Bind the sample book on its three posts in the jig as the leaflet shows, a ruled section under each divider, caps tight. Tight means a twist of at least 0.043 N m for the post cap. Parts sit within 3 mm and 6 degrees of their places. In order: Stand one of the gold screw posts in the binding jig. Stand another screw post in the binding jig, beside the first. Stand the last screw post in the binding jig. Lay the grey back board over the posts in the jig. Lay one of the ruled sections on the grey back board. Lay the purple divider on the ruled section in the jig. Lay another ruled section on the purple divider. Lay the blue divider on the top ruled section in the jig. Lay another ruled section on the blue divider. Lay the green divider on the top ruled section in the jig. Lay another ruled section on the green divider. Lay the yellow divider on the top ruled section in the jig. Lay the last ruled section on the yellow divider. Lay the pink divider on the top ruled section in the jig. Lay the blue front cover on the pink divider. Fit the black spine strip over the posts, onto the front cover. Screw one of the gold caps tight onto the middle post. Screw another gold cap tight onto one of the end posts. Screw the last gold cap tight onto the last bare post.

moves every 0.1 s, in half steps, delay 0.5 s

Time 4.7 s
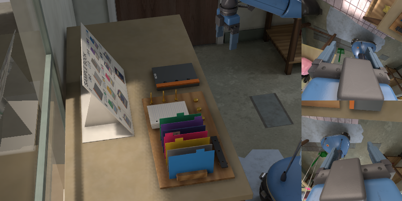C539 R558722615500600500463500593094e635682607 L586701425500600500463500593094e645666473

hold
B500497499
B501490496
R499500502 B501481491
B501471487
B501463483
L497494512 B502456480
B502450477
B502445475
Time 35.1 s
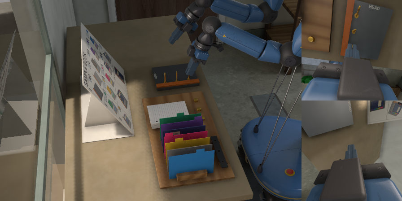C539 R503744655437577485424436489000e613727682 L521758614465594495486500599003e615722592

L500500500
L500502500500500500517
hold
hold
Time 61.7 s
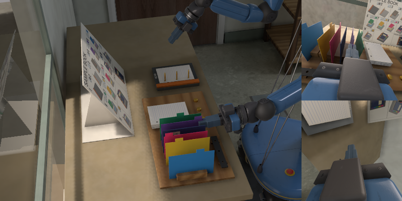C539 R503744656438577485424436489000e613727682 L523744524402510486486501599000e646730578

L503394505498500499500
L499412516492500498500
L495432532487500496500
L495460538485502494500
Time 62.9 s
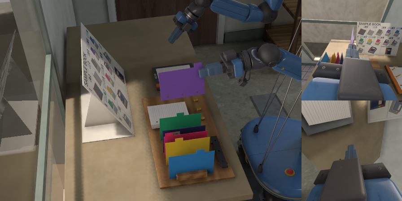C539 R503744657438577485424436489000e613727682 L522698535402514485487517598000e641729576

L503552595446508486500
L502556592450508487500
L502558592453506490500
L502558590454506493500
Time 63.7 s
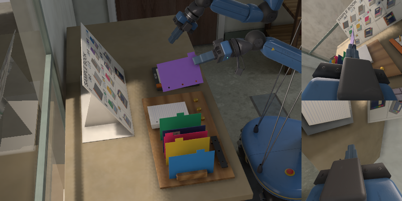C539 R503744656437577486424436489000e613727682 L522715574404521480504578562000e653730579

L497558589471502506500
L495556588472504508500
L494554584474504509500
L495544572481502507500
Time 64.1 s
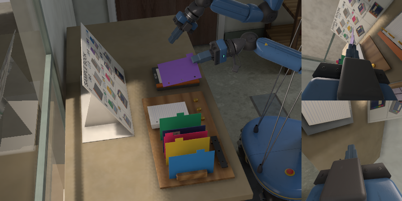C539 R503744657438577486424436489000e613727682 L522728595404516476508594533000e652730578

L496534557489502503500
L495526544494502500500
L495518536
L496512526
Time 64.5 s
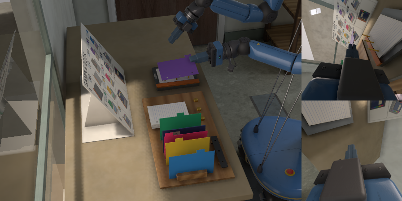C539 R503744656438577486424436489000e613727682 L522741614403506475504599511000e644730583

L497508518
hold
L499500502
hold
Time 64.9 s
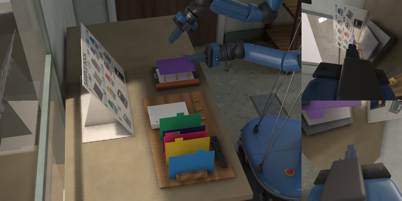C539 R503744657438577485424436489000e613727682 L521749628403500476500600501000e636728591

hold
L500502500498500499500
L502504499
L502506499
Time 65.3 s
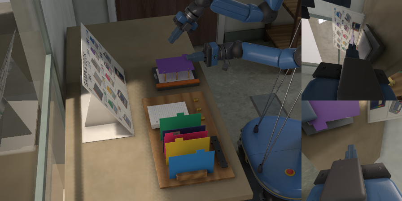C539 R503744657438577485424436489000e613727682 L520751632403500476500600501000e633727594

L500508500
L500508500
L500508500
L500508500
L500510500
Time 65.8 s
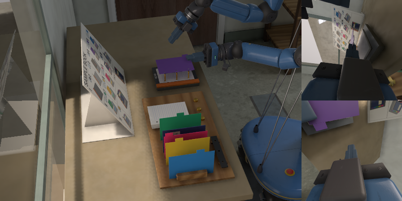C539 R503744657438577485424436489000e613727682 L520752632403500476500600500000e633727594

L500510500
L500508500
L500506500
hold
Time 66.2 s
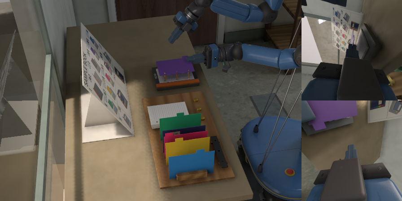C539 R503744656438577485424436489000e613727682 L520754632403500476500600500000e632727595

hold
hold
L500504500500500492500
L500508500502500486500
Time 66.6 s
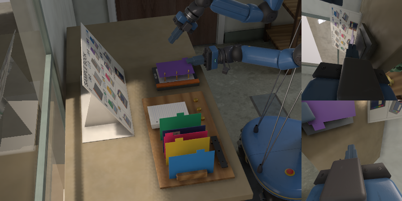C539 R503744657438577485424436489000e613727682 L520756632403500476500600500000e632727595

L500508500503500484500
L501508498502500486512
L500506500502500492500
hold
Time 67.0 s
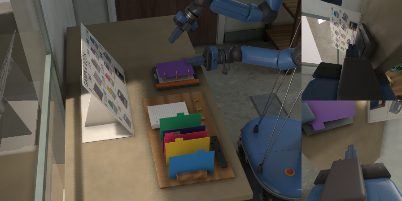C539 R503744657438577485424436489000e613727682 L520757632403501476501600500000e632727595

hold
hold
hold
L509500511498506499500
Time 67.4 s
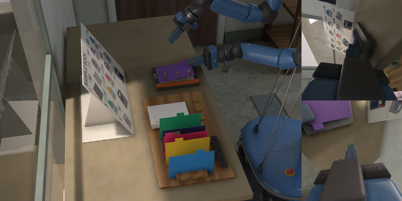C539 R503744657438577485424436489000e613727682 L520758632404512476512599502002e633727594

L518500524498512499500
L521498529500512500500
L519496529502512499500
L515496513501510496500
R501500498 L512490493500506492500
